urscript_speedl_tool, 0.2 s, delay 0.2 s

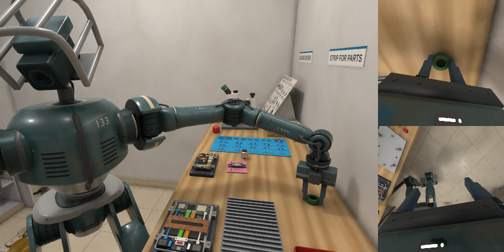R -436 152 149, 0 100 0, -80 0 -59, 110. L 400 468 641, 0 100 0, 81 0 -59, 38. Base. Camera 484, -1 29 96, 100 5 0

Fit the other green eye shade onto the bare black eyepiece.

speedl(in_tool([0.000, 0.000, 0.000, 0.00, 0.00, 0.00]), a=5) # right
rq_move(0) # right
speedl(in_tool([0.001, 0.001, -0.133, 0.00, 0.00, 0.00]), a=5) # left
rq_move(188) # left
set_base([0.000, 0.000, 0.00])
